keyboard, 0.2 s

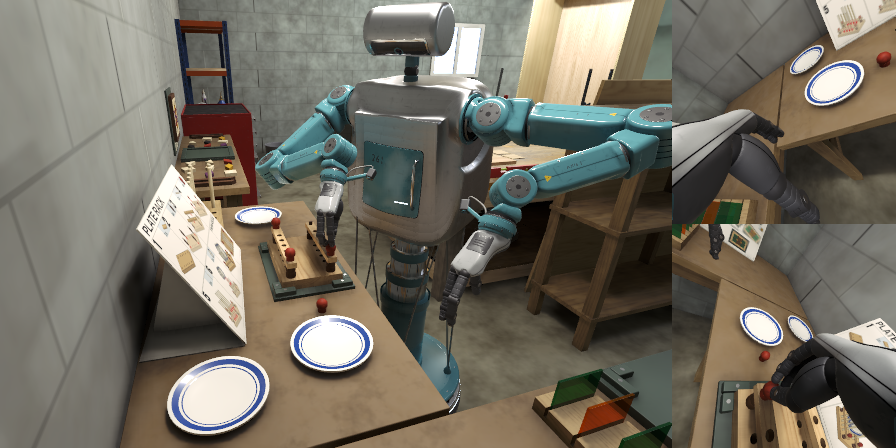R -9 398 838, 1 100 -5, -35 -4 -94, 3, tips 15 38 123, 23 55 124, 6 57 122. L 240 411 602, 0 100 0, 69 0 72, 96, tips 15 12 123, 21 -106 124, 4 -106 125. Base. Camera 516, 0 39 92, 100 -1 0

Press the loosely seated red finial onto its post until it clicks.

R> d1 r10 x3 thumb -1 -4 1 index 0 2 0 middle 0 2 1
